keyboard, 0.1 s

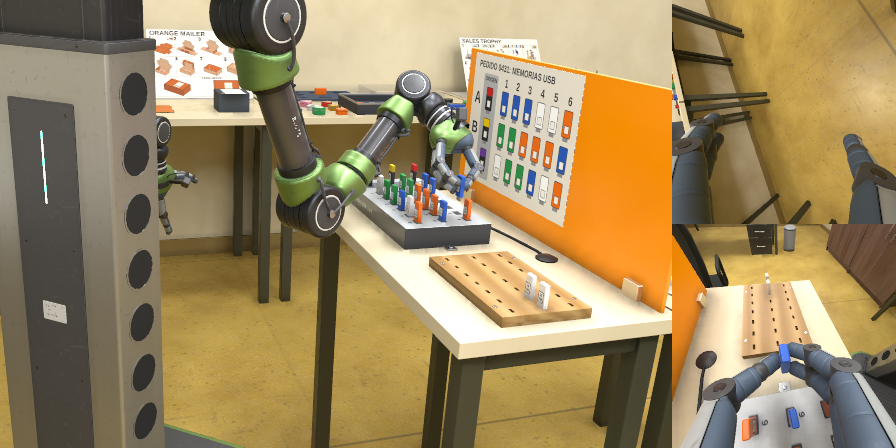R 258 366 1395, 9 62 -78, -98 -10 -19, 5, tips 0 -11 145, 12 11 146, -12 11 146. L -371 563 1813, 27 69 67, -26 72 -64, 126, tips 0 75 145, 12 -74 147, -12 -74 147. Base. Camera 1263, 2 31 95, 100 -5 0

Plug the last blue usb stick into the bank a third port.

R> a1 r3 w25 x5
